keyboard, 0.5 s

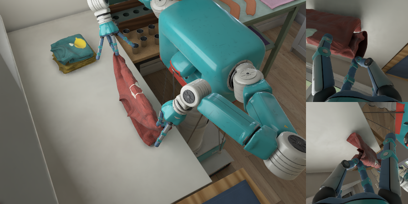R -154 811 902, 30 79 -53, 40 -61 -69, 0, tips 0 -3 124, 83 0 119, 0 8 128, -83 0 119. L 34 806 530, -44 89 8, 88 45 -17, 0, tips 0 2 123, 75 0 122, 0 -5 127, -83 0 119. Base. Camera 1799, 1 79 61, 100 -1 0

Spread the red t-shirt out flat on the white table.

R> a13 f55 s7 i2 j1 L> a13 f55 s7 e1 l1
